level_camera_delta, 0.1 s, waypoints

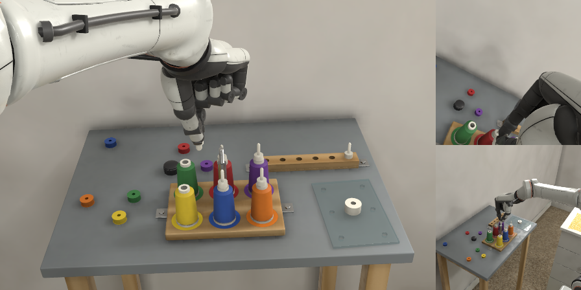R -51 437 705, 3 99 11, 22 -11 97, 0, tips 21 55 176, 24 75 179, 9 64 89, -15 61 80, -31 59 73. Camera 627, -3 55 83, 100 5 0

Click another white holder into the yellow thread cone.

R471542483498499501500t503514495i502485495m500499500r500500500l501499501
